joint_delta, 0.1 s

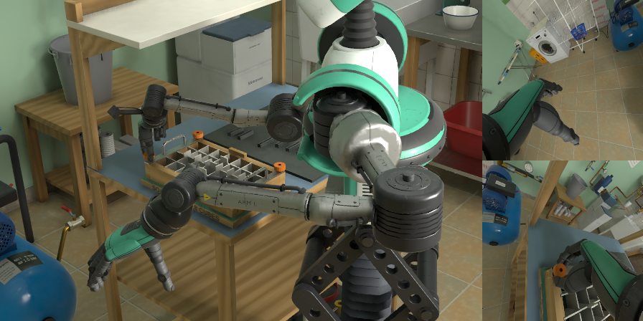R joints 35 13 -14 73 -16 -90 69, 585 -314 898, 0 1 -100, 46 -89 -1, 24, tips 14 25 124, 24 64 125, 6 63 125, -10 43 56, -22 42 51. L joints 88 119 -89 129 82 -51 13, 336 450 1069, 0 0 -100, -100 0 0, 96, tips 15 12 123, 21 -106 124, 4 -106 125, -13 -107 122, -28 -104 102. Torso joints 349. Base. Camera -85 1411 1833, 21 -86 -47, -98 -22 -3

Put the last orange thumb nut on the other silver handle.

R540482486435471453595501t501499500i500501500m500501500r500500500l500500500 L500501499502499501501500 T501 B500500500
